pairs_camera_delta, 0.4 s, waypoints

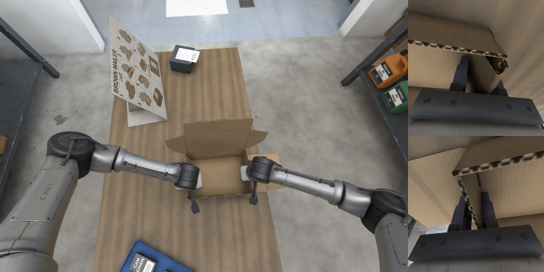R 189 164 781, -1 29 96, -100 6 -3, 20. L -60 200 764, -3 37 93, -100 7 -6, 26. Base. Head 3 68. Camera 1618, 0 -38 -93

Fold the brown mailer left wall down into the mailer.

R: position x=+0 y=+0 z=+1 | L: position x=-1 y=+0 z=-1 rotation rx=+0.1 ry=-0.1 rz=+0.1 grip=-1 | base forward=+0 left=+0 turn_left=+0.0
